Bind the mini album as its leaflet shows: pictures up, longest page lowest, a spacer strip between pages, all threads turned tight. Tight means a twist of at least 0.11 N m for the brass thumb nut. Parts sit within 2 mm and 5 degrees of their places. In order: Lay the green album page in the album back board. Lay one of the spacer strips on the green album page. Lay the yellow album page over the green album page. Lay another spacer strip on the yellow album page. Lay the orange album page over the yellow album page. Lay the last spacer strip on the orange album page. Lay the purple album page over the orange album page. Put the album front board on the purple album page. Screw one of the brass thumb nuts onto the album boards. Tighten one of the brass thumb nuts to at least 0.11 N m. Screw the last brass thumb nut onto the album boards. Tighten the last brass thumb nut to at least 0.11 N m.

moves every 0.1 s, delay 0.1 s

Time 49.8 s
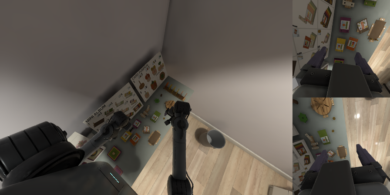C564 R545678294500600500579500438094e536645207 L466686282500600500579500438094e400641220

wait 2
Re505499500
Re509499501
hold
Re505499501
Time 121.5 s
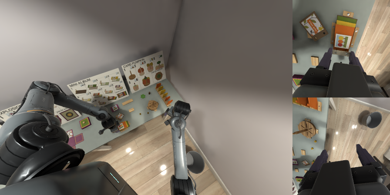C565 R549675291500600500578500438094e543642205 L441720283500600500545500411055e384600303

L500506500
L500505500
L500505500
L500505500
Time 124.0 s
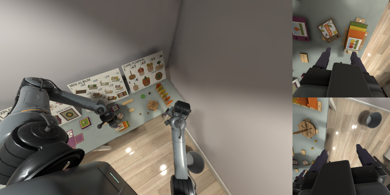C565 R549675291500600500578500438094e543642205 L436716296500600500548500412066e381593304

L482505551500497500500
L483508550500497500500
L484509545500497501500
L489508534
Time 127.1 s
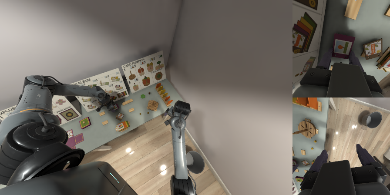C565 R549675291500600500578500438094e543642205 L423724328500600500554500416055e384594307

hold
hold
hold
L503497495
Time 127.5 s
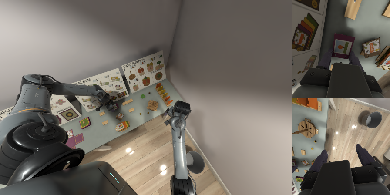C565 R549675291500600500578500438094e543642205 L423722328500600500554500416055e384593307

L506493488
L510489478500501500500
L514488468500502500500
L517492461500502500500
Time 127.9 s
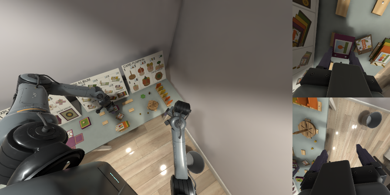C565 R549675291500600500578500438094e543642205 L427719321500600500553500415055e382591306

L519498458500503500500
L519500457500503500500
L519500456499503500500
L518500458499503500500
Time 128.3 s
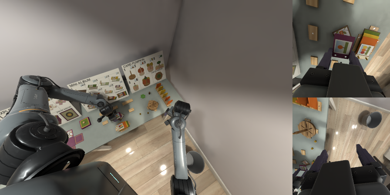C565 R549675291500600500578500438094e543642205 L434717305500600500550500413055e382592305

L518501460500503500500
L515502468
L511503476500502500500
L505506487
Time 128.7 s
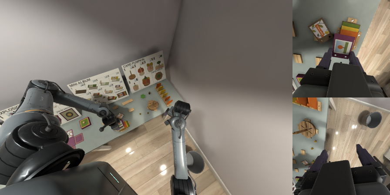C565 R549675291500600500578500438094e543642205 L442718287500600500547500411055e384599304

L502509495
L500507499
hold
hold
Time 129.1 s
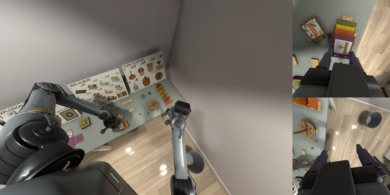C565 R549675291500600500578500438094e543642205 L443721284500600500545500411055e385602303

hold
L500501500
L500503500
L500505500
L500506500
L500505500
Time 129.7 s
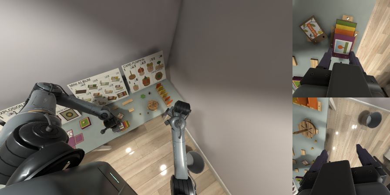C565 R549675291500600500578500438094e543642205 L443722284500600500545500411055e386603303

L500505500
L500504500
hold
hold
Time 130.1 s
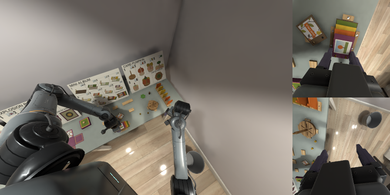C565 R549675291500600500578500438094e543642205 L443724284500600500545500411055e386604302

hold
L500501500500500500511
hold
hold
hold
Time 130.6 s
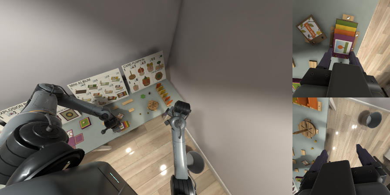C565 R549675291500600500578500438094e543642205 L443724284500600500545500411055e386604302

hold
hold
hold
hold
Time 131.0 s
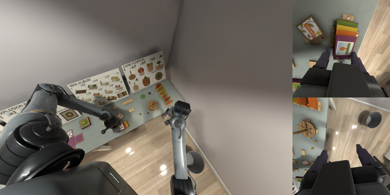C565 R549675291500600500578500438094e543642205 L443724284500600500545500411066e386604302

L501494500
L501487502500499500500
L500482511500492500500
L498482520500483500500
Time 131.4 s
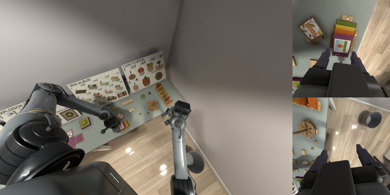C565 R549675291500600500578500438094e543642205 L443721285500600500546500411066e385603303

L498490529500476500500e498487506
L498500534500472500500e502493506
L499507535500472500500
L498511531500474500500
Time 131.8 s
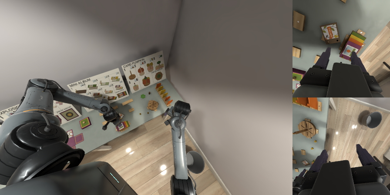C565 R549675291500600500578500438094e543642205 L442717297500600500573500432066e384598305

L499510523500481500500
L499506514500489500500
L500503507500495500500
hold
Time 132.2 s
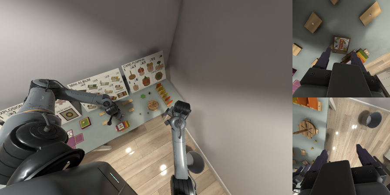C565 R549675291500600500578500438094e543642205 L442721307500600500590499456066e386599305

L500500500
hold
hold
L499503498
L498507497500499500500
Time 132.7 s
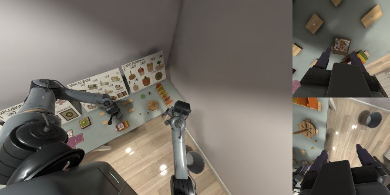C565 R549675291500600500578500438094e543642205 L442721308500600500590500457066e386599305

L498510498
L500510499
L500509499
L500508499
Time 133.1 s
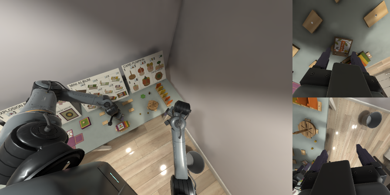C565 R549675291500600500578500438094e543642205 L441725307500600500591500458066e387602305

hold
L500501500
L500500500500500500478
hold
L500500500
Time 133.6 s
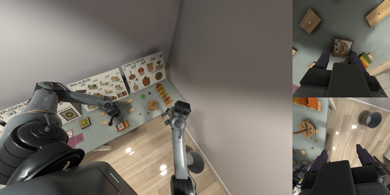C565 R549675291500600500578500438094e543642205 L441727307500600500591500458066e388603304

hold
hold
hold
L500499500
L500495500
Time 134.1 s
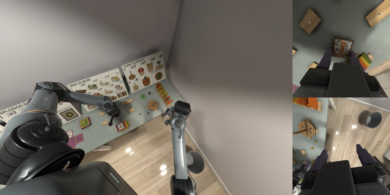C565 R549675291500600500578500438094e543642205 L441727307500600500591500458055e388603304

L500491500
L500489501
L500489501
L500494500
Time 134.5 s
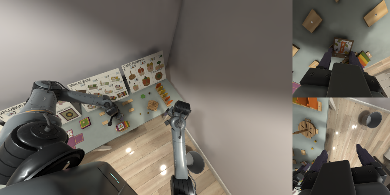C565 R549675291500600500578500438094e543642205 L441723307500600500591500458055e386601305

hold
hold
hold
L500492500500501500500
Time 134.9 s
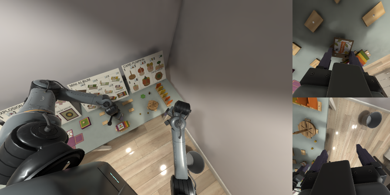C565 R549675291500600500578500438094e543642205 L441722306500600499591500458055e386600305

L500486496500503500500
L501487485501514500500
L503493471500525500500
L503497463500531500500
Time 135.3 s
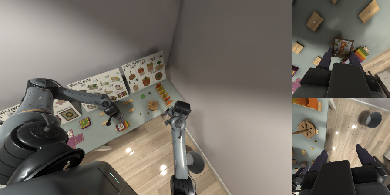C565 R549675292500600500578500438094e543642205 L441718304500600500586500449055e384597305

L502499462500531500500
L502501468500526500500
L503503476500520500500
L501507486500512500500
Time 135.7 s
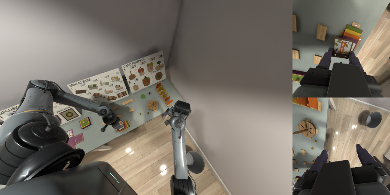C565 R549675291500600500578500438094e543642205 L443717288500600500556500417055e384599304

L500509494500505500500
L500507498
hold
L500500500
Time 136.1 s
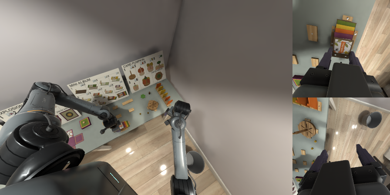C565 R549675291500600500578500438094e543642205 L443720284500600500546500411055e385602303

hold
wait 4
L500501501
L500503501
L501504500
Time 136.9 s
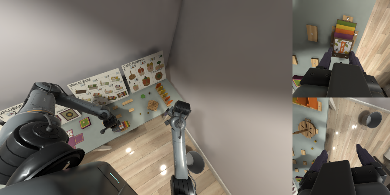C565 R549675291500600500578500438094e543642205 L443720285500600500546500411055e385602303

L500505499
L499505500
L499505501e504501502
L500504500
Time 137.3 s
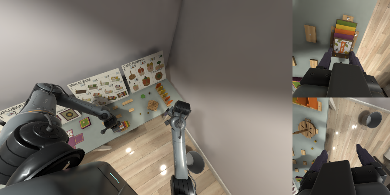C565 R549675291500600500578500438094e543642205 L443723284500600500546500411055e385603302

L500500500
L501500500
hold
hold
hold
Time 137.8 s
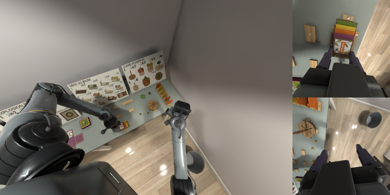C565 R549676291500600500578500438094e543642204 L443723284500600500546500411055e386603303

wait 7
L500501501
hold
hold
hold
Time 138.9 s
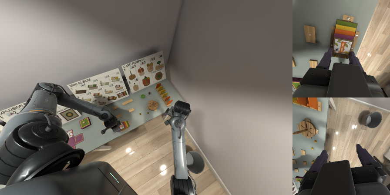C565 R549676291500600500578500438094e543642205 L443723285500600500546500411055e386603303

L500501500
hold
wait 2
L500500499500500500511
hold
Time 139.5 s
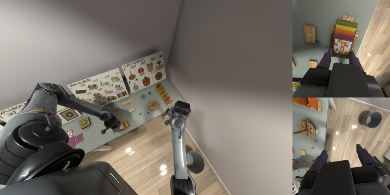C565 R549676291500600500578500438094e543642205 L443724285500600500546500411055e386604303

L500500500
hold
hold
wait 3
L500493500
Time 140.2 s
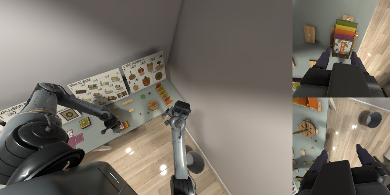C565 R549676291500600500578500438094e543642205 L443724284500600500546500411066e386604303

L502486501500499500500
L513484508500496500500
L526486514500493500500
L537491519500490500500
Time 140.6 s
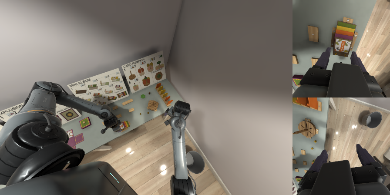C565 R549676291500600500578500438094e543642205 L445719286500600500548500413066e386602304

L541497522500489500500
L542499523500489500500
L542499523500488501460
L542500523500488501500
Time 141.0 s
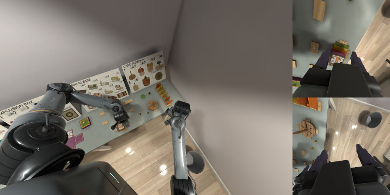C565 R549676291500600500578500438094e543642205 L462716295500600500562500421066e397609307

L543501523500488500500
L542503523500488500500
L542504523500489500500
L542504522500489500500
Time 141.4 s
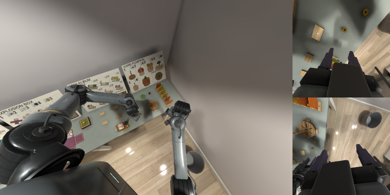C565 R549676291500600500578500438094e543642205 L481717305500600500575500434042e413617309

L542504523500488500500e541508503
L541505522500489500500e542505502
L537505520501490500500e539504500
L527503515501492500500
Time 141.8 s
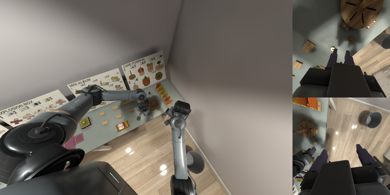C565 R549675291500600500578500438094e543642205 L500719315500600499586500448026e431621310

L517502510500495500500
L508501505
hold
hold
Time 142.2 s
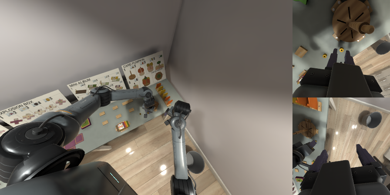C565 R549675291500600500578500438094e543642205 L508720320500600499590500456026e441622309

hold
L500506498
L500512497
L500514497
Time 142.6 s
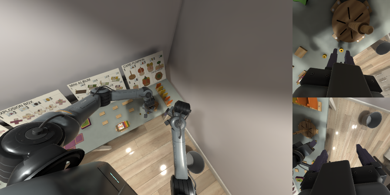C565 R549675291500600500578500438094e543642205 L508721320500600500590500456026e441622309

L500513499
L500512499
L499511499
hold
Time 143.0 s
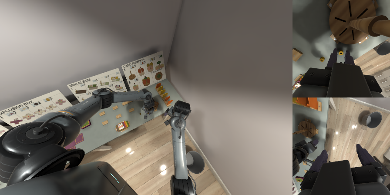C565 R549675291500600500578500438094e543642205 L508727319500600499590500456026e443624307

hold
L501500501
L501500501500500500481
hold
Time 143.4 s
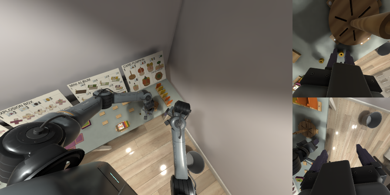C565 R549675291500600500578500438094e543642205 L508728319500600500590500456026e443625307

L500500500
hold
hold
hold
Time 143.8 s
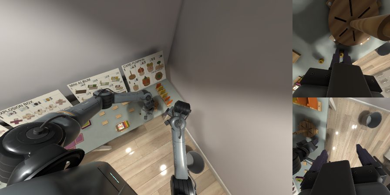C565 R549675291500600500578500438094e543642205 L508728319500600500590500455014e443625307

L500499500
L500495500
L500490500
L500487500
L500488500
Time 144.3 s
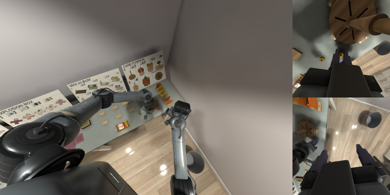C565 R549675291500600500578500438094e543642205 L508725319500600500590500456014e442624307

L500493500
hold
hold
L496494498
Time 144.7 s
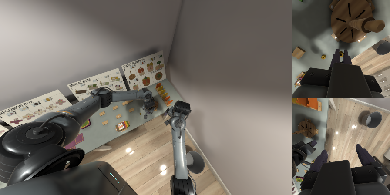C565 R549675291500600500578500438094e543642205 L508723319500600500590500456014e441623308

L490488495500499500500
L479481491500497500500
L469478486500495500500
L461485483500491500500e458493501
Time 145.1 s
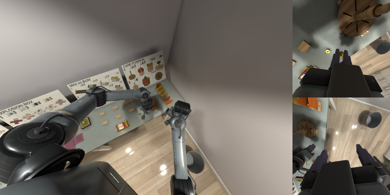C565 R549675291500600500578500438094e543642205 L502716316500600500591500458014e434622309

L457495480500488500500e456493498
L455500479500488500500
L454500479499487500500
L455500479499487500500
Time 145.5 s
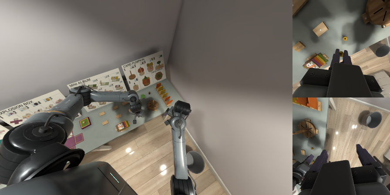C565 R549675291500600500578500438094e543642205 L483713307500600500597500475014e415619308

L455500480500487500500
L455500479500487500500
L455500479500487500500
L456500480500488500500
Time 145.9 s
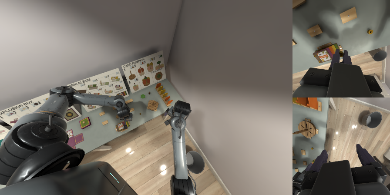C565 R549675291500600500578500438094e543642205 L463713298500600500600500495014e397613304

L456500480500488500500
L459500481500488500500
L465501484500490500500
L476503489499494499500
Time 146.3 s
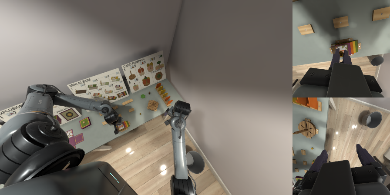C565 R549675291500600500578500438094e543642205 L444713290500600500599500513014e382602300

L486504494499496499500
L495503498500498500500
hold
hold
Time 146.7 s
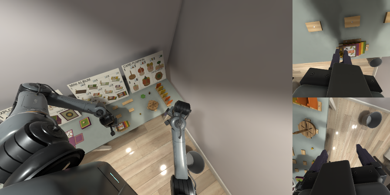C565 R549675291500600500578500438094e543642205 L439715287500600500598500518014e378598299

hold
L500505500
L500510500
L500511500
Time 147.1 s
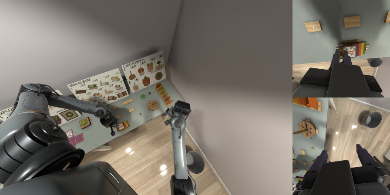C565 R549675291500600500578500438094e543642205 L439716287500600500598500518014e379598299

L500509500
L500507500
L500505500
L499504500
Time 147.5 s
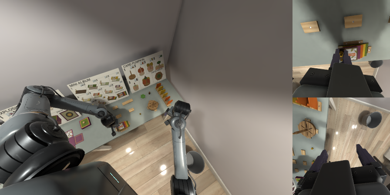C565 R549675291500600500578500438094e543642205 L439720287500600500598500518014e379601298

L499503500
L500502500
hold
hold
L501501500500523500500e504498505
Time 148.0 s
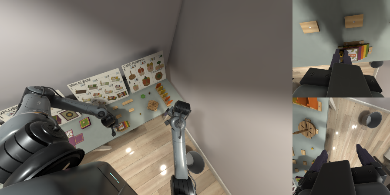C565 R549675291500600500578500438094e543642205 L439721287500600500598500518014e380602298

L501501500500547500500
L501501500500555500500
L501501500500555500500
L501501500500556500500
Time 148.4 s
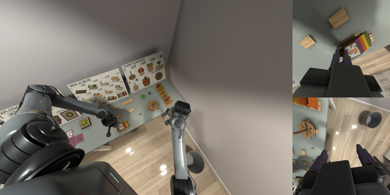C563 R544678299500600500578500438094e538645212 L434724295500600500593500463014e376604307

L500501500500556500500
L500501500500556500500
L500501500500556500500
L500501500500555500500
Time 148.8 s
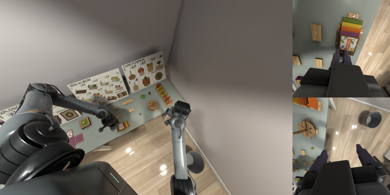C563 R544678299500600500578500438094e538645212 L434724295500600500534500406014e377603309

L500501500500555500500
L500501500500556500500e504497506
L500501500500556500500
L500501500500556500500
